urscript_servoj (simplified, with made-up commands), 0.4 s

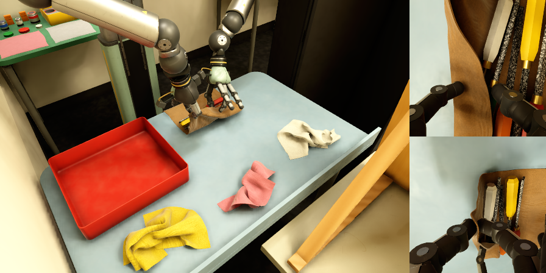R joints 72 23 -107 83 -53 -3 -33, 497 -50 110, -5 25 -97, -100 -1 5, 0, tips 0 -9 146, 23 84 143, 0 6 148, -23 78 145. L joints 47 41 -101 99 -11 -34 117, 466 76 53, 41 -37 -84, -91 -14 -39, 30, tips 0 25 145, 23 -101 131, 0 -23 146, -23 -103 129. Torso joints 914. Base. Camera 1103 -440 714, -58 41 -70, 60 80 -2
right: servoj([1.2618, 0.4089, -1.8742, 1.4498, -0.9190, -0.0512, -0.5735])
right: rq_move(255)
right: set_thumb([0.000, -0.009, 0.146])
right: set_index([0.023, 0.084, 0.143])
right: set_middle([0.000, 0.006, 0.148])
right: set_ring([-0.023, 0.078, 0.145])
left: servoj([0.8141, 0.7182, -1.7572, 1.7344, -0.1949, -0.5912, 2.0479])
left: rq_move(194)
left: set_thumb([0.000, 0.025, 0.145])
left: set_index([0.023, -0.101, 0.131])
left: set_middle([0.000, -0.023, 0.146])
left: set_ring([-0.023, -0.103, 0.129])
set_torso([0.914])
set_base([0.000, 0.000, 0.0000])

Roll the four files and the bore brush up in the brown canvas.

right: servoj([1.2620, 0.4095, -1.8739, 1.4509, -0.9191, -0.0514, -0.5731])
right: set_thumb([0.000, 0.007, 0.138])
right: set_index([0.023, 0.089, 0.139])
right: set_middle([0.000, -0.021, 0.133])
left: servoj([0.8317, 0.6940, -1.7347, 1.6935, -0.2478, -0.5886, 2.0619])
left: rq_move(195)
left: set_index([0.023, -0.103, 0.129])
left: set_ring([-0.023, -0.102, 0.128])
set_base([0.000, 0.000, 0.0002])
